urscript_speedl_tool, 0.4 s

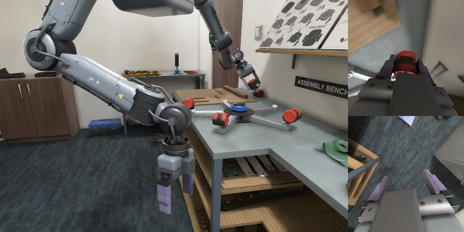R -3 374 484, -1 99 -12, -56 -10 -82, 94. L 482 245 1360, 40 78 -49, 81 -55 -22, 59. Base. Camera 363, -1 30 95, 100 3 0

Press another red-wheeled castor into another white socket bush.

speedl(in_tool([0.000, 0.000, 0.000, 0.00, 0.00, 0.00]), a=5) # right
rq_move(0) # right
speedl(in_tool([-0.069, 0.119, 0.103, -0.23, -0.26, 1.74]), a=5) # left
rq_move(122) # left
set_base([0.000, 0.000, 0.000])
